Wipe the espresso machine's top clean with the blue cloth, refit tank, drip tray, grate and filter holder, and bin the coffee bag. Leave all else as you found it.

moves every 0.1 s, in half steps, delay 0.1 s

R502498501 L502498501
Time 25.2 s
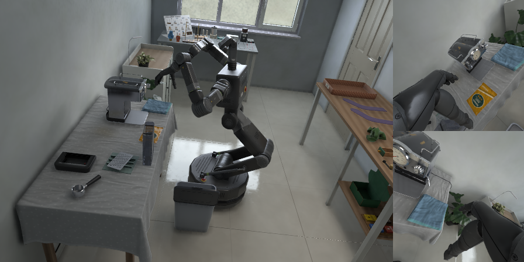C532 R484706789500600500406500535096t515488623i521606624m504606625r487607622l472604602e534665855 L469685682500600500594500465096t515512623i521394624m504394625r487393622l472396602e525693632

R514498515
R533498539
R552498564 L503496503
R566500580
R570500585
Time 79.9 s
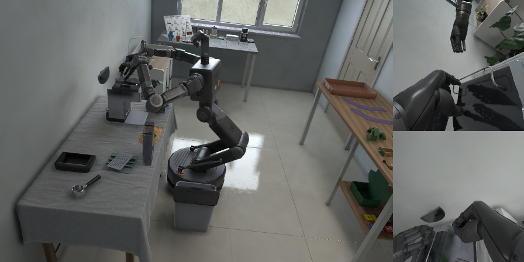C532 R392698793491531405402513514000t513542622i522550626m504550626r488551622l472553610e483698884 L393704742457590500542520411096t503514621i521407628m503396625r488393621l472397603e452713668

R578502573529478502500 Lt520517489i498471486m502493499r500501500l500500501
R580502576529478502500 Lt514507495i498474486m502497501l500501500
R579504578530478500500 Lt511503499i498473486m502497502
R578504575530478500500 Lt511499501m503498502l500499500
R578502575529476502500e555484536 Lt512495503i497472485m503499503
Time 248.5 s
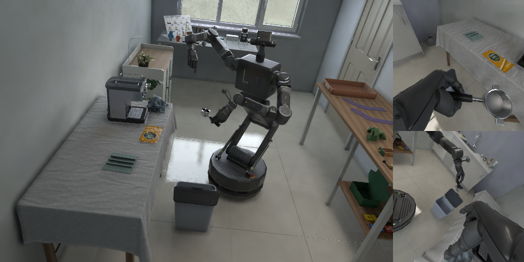C532 R507696791499600501529501404069t515488623i515601625m506543574r490540566l479539559e534653878 L550742686453579539539479589012t505468622i524444623m510437625r491470580l478458550e659714675

B499465535
B498468532
B498471530
B499474527
B499476525
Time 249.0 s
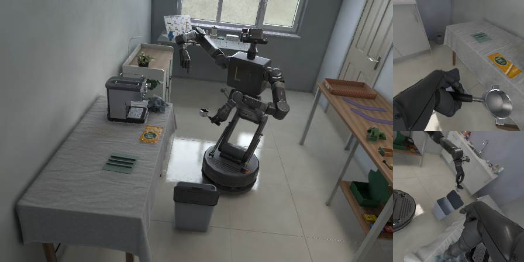C532 R494696786499600501541501409069t515488623i515601625m506543574r490540566l479539559e510653876 L549742688449579533528479594012t505468622i524444623m510437625r491470580l478458550e659714690

B499479522
B499482518
B499484516
B499487513
B499491510
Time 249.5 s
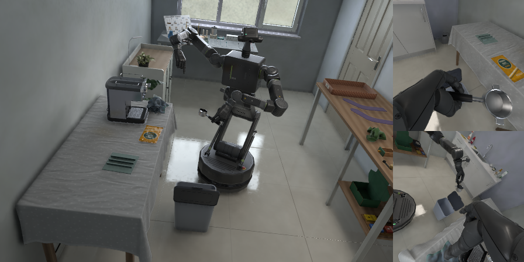C532 R487696783499600501547502412069t515488623i515601625m506543574r490540566l479539559e497653874 L549742689447579529521479595012t505468622i524444623m510437625r491470580l478458550e659714698

B499493507
B500496504
B500498502
B500494500
B500486500
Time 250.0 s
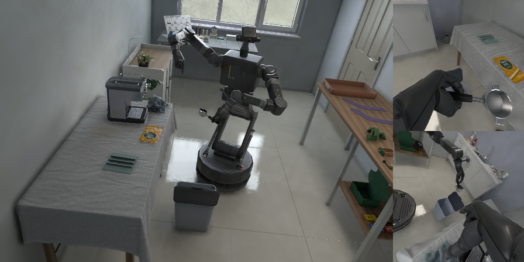C532 R485696782499600501549502413069t515488623i515601625m506543574r490540566l479539559e494653874 L549742689446579528519479596012t505468622i524444623m510437625r491470580l478458550e658714701

B501477500
B501468500
B501461500
B501455500
B501449500
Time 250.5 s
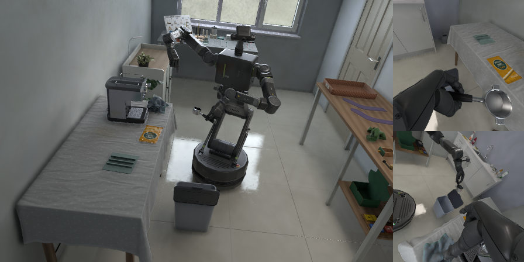C532 R470696788499600501549502413069t515488623i515601625m506543574r490540566l479539559e477653881 L534742695446579528519479596012t505468622i524444623m510437625r491470580l478458550e641714708

B501445501
B501442501
B501441500
B501440500
B501441501
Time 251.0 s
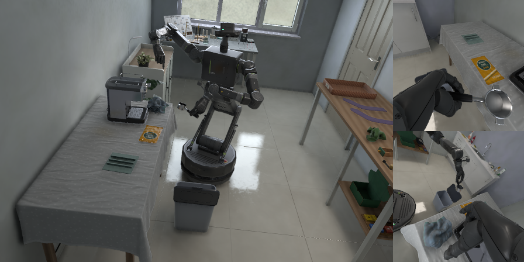C532 R442696801499600501549501413069t515488623i515601625m506543574r490540566l479539559e448653894 L506742708446579528519479596012t505468622i524444623m510437625r491470580l478458550e612714721

B501443501
B501447500
B501452500
B501458500
B501466500
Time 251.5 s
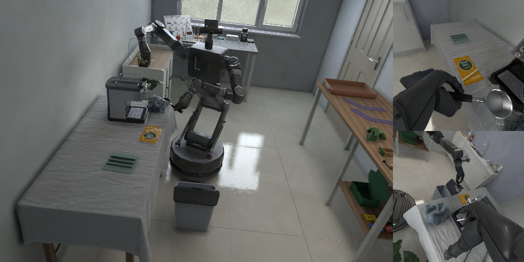C532 R415697813499600501549501413069t515488623i515601625m506543574r490540566l479539559e423653905 L479742720446579528519479596012t505468622i524444623m510437625r491470580l478458550e587714733

B500473500
B500482501
B500491500
hold
hold
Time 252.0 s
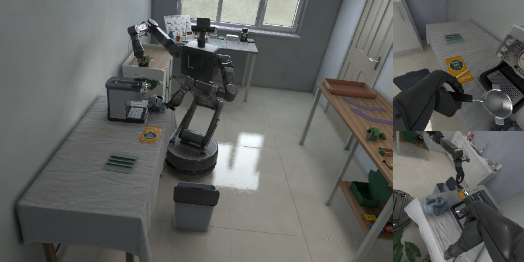C532 R405696817499600501549501413069t515488623i515601625m506543574r490540566l479539559e415653909 L470742725446579528519479596012t505468622i524444623m510437625r491470580l478458550e580714736

hold
hold
hold
hold
L504498499
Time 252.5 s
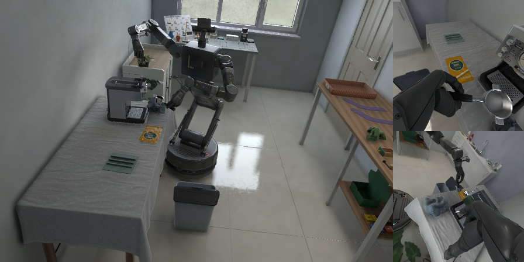C532 R405696817499600501549501413069t515488623i515601625m506543574r490540566l479539559e415653909 L470742725446579528519479596012t505468622i524444623m510437625r491470580l478458550e579714736

hold
hold
hold
hold
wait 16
L506496502503494497500
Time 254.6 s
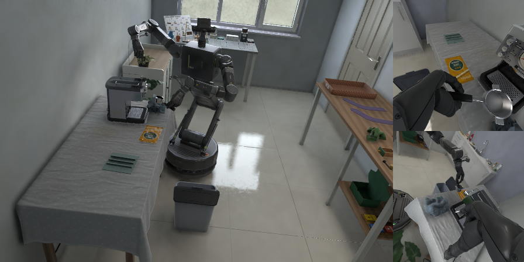C532 R405696817499600501549502413069t515488623i515601625m506543574r490540566l479539559e415653909 L470742724446579528519479596012t505468622i524444623m510437625r491470580l478458550e579714736

L509496503508486494500
L511496504511480491500
L513498505512478489500
L513498505512476489500
L514498507515476488500
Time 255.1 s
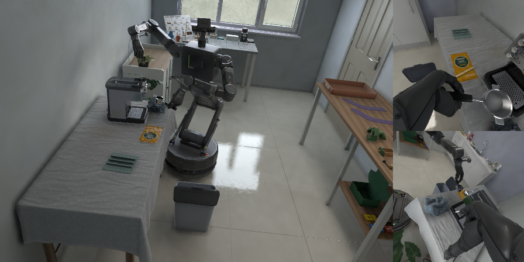C532 R405696817499600501549502413069t515488623i515601625m506543574r490540566l479539559e415653909 L473742725448581526502470595012t505468622i524444623m510437625r491470580l478458550e576713736

L514498507515476488500
L513496505512478489500
L511496504509482492500
L508498503506488494500
L506498500505494498500
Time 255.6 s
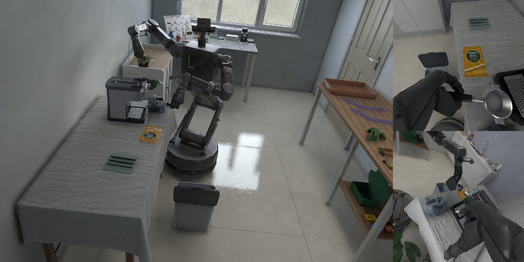C532 R405696817499600501549502413069t515488623i515601625m506543574r490540566l479539559e415653909 L475742727450583525482461590012t505468622i524444624m510437625r491470580l478458550e572712735

hold
hold
L502498501500500500500
hold
hold
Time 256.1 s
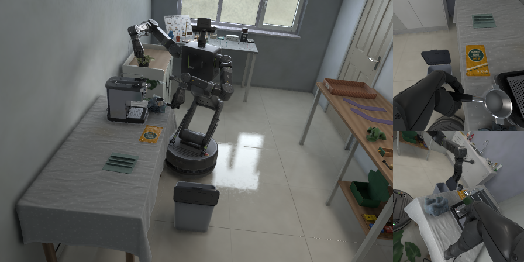C532 R405696817499600501549502413069t515488623i515601625m506543574r490540566l479539559e415653909 L476743727451583526478460589012t505468622i524444624m510437625r491470580l478458550e571712735

hold
hold
hold
L503494499
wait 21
L502502501499498502500
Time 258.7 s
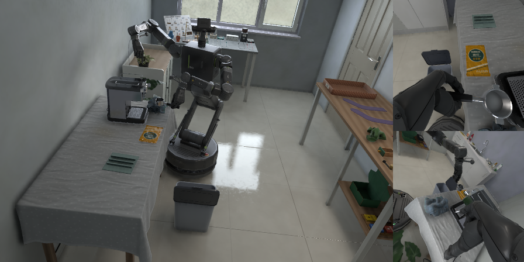C532 R405696817499600501549502413069t515488623i515601625m506543574r490540566l479539559e415653909 L476742727451583526478460589012t505468622i524444624m510437625r491470580l478458550e571712735

L501520504499494502500
L499540510501490503500
L498552512501488504500e499526510
L498556512501486504500e498528512
L500558513499484504500e497532514
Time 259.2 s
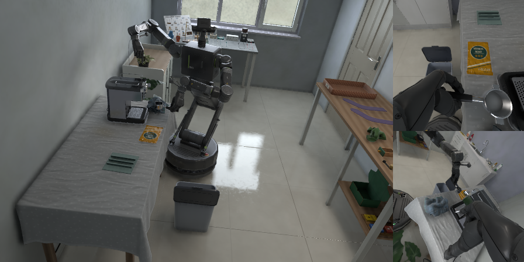C532 R405696817499600501549502413069t515488623i515601625m506543574r490540566l479539559e415653909 L475753729447582521471459587012t505468622i524444624m510437625r491470580l478458550e571718737

L500558513499484502500e495534515
L498558512501486503500e494534517
L496556511501486504500e494532517
L498556512501486504500
L499550510501488504500
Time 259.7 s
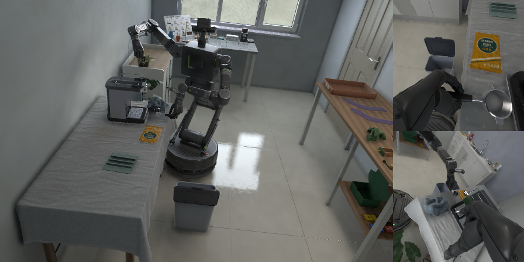C532 R405696817499600501549502413069t515488623i515601625m506543574r490540566l479539559e415653909 L473770732443581513461459582012t505468622i524444624m510437625r491470580l478458550e569727742

L500536506499492508500
L501524503499498510500
L502520501499500510500
L500516500501500509500
L502510501
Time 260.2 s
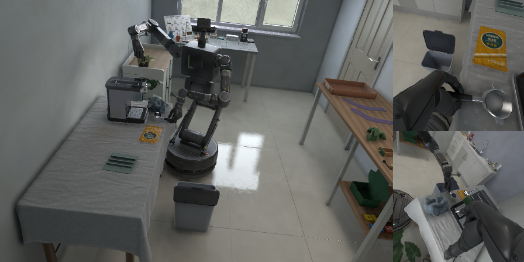C532 R406696817499600501549501413069t515488623i515601625m506543574r490540566l479539559e415653909 L473776732436576511461456581012t505468622i524444623m510437625r491470580l478458550e572732745

Lr500500503
L500508500500500500500
Lr500500501
hold
Lr501500499
Lt511468486i497512495m496517493
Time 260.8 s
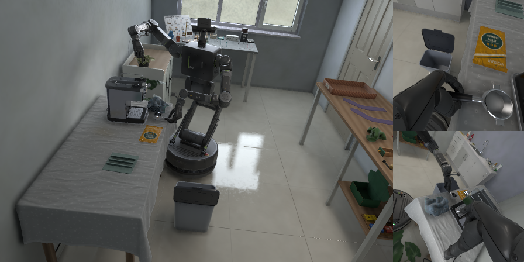C532 R406696818499600501549501413069t515488623i515601625m506543574r490540566l479539559e415653909 L473777732435576511462455581012t505468622i524444623m510437625r491470582l478458550e572732745

Lt504487496i499505498m499507497
Lt500501500i500499500m501500500r499500501
Lm500499500r499500501
Lt501501500i500498500m500498500
Lt501501500i500497500m500497500
Lt504505501i500493501m499495500r500498497l500501502
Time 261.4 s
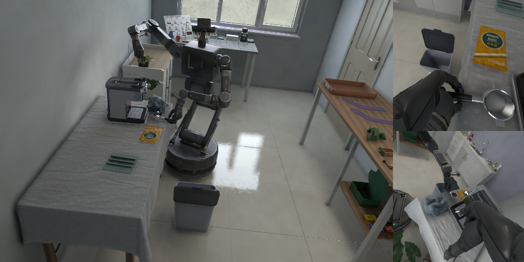C532 R405696817499600501549501413069t515488623i515601625m506543574r490540566l479539559e415653909 L473777732436576511462455581018t504471622i524442623m510435625r491470582l478458550e572733745

Lt508511501i500486501m498490500r500494488l500501504
R503498499 Lt509511501i501486501m497492500r499491486l500501504
Lt506506501i500485502r499490488l500501505
Lt503501500i499494501m498499500r499493494l500501504
Lt502499500i499499500r500494496l500501502
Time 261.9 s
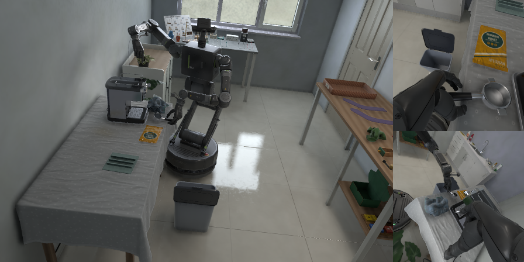C532 R405696817499600501549501413069t515488623i515601625m506543574r490540566l479539559e415653909 L473778733436576511462455581042t514482624i524424625m507425625r490458565l478460557e572733745

Lt501499500i500502500r500499500l500500502
L502490501495502496500r500501500l500500502
L502480501490506492500r500502501l501501502
L503482503483510488500
L506490506476514483500r500501501e482482490
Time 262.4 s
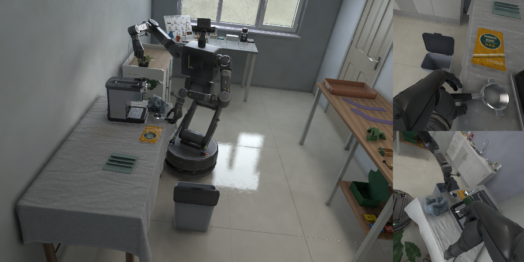C532 R406696817499600501549502413069t515488623i515601625m506543574r490540566l479539559e415653909 L473775733441580508463463585040t515481624i524426625m506425625r490458565l479461560e570731744

L508496509473516480500e480482491
L506498508473516480500r500501501e479486495
L506500508472516482500e480490497
L508500509472516482500r500501501e480490495
L509500510473516480500
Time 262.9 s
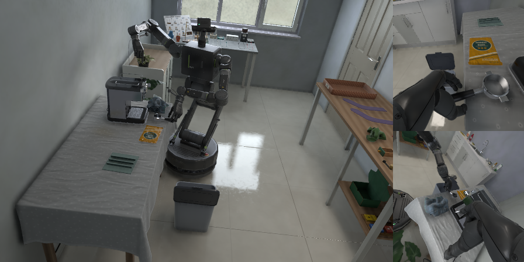C532 R405696817499600501549502413069t515488623i515601625m506543574r490540566l479539559e415653909 L475775735456590494472493596040t515481624i524426625m506425625r490459566l479461560e566727743

L508500509473516480500
L508500507473514480500
L508502509473514480500
L507500511473516480500
L508500509473516480500e475488498
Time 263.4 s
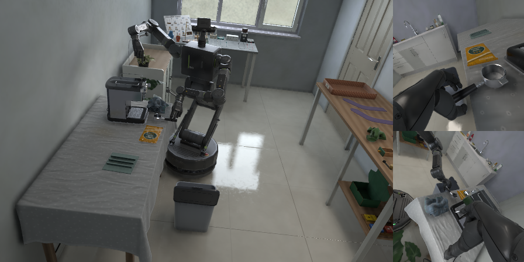C532 R406696817499600501549501413069t515488623i515601625m506543574r490540566l479539559e415653909 L478776737472593476488521597040t515481624i524426625m506425625r490460566l479461560e560726742

L508502509473516480500e475486498
L509502510473516480500
L508502507478512484500
L506502506485510488500
L503500503492506493500
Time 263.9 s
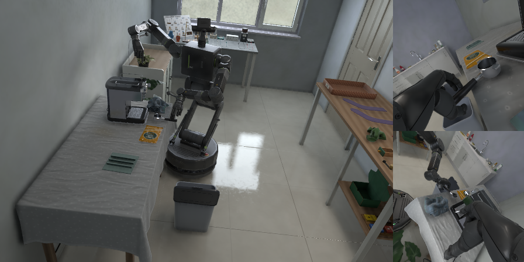C532 R405696817499600501549502413069t515488623i515601625m506543574r490540566l479539559e415653909 L480777738482590459505542591041t515481624i524426625m506425625r490460566l479461560e555724742

L502500501497502497500
hold
hold
L502498501500500500500
hold
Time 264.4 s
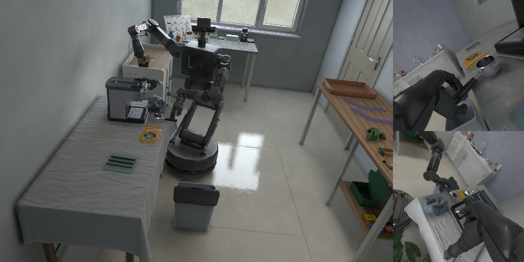C532 R406696817499600501549502413069t515488623i515601625m506543574r490540566l479539559e415653909 L480777738483589458506543590041t515481624i524426625m506425625r490460566l479461560e555723742

hold
hold
hold
hold
hold
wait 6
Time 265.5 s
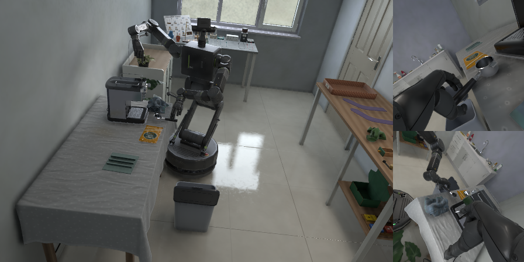C532 R406696817499600501549501413069t515488623i515601625m506543574r490540566l479539559e415653909 L480777738484589458506544590041t515481624i524426625m506425625r490460566l479461560e555723742

hold
hold
hold
hold
hold
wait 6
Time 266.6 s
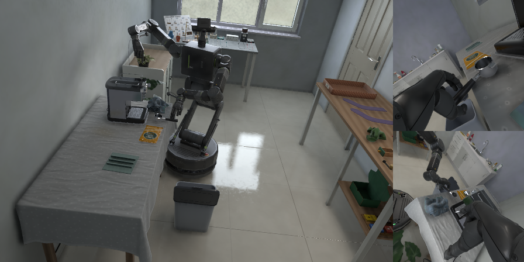C532 R406696817499600501549501413069t515488623i515601625m506543574r490540566l479539559e415653909 L480777738484589458506544590041t515481624i524426625m506425625r490460566l479461560e555723742

hold
Lt500502501i500496501m500499501
Lt500511502i499486502m500492502r500502511l500500502
Lt500522501i498478501m499480502r499491537l501500523
Lt501526498i497478499m498475500r497458553l497480545
Lt501520497i498483497m498478498r498441541l491446542
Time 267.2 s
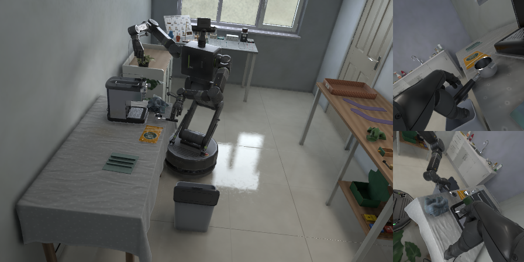C532 R406696817499600501549501413069t515488623i515601625m506543574r490540566l479539559e415653909 L480777738484589458506544590073t514497626i523407627m506411627r489458594l480463575e555723742

Lr499450516l492437517
Lt500504499r500473501l497460498
Lr500486498l500482493
hold
L501500498t500498500i500501500m500502500r500500499l500498499
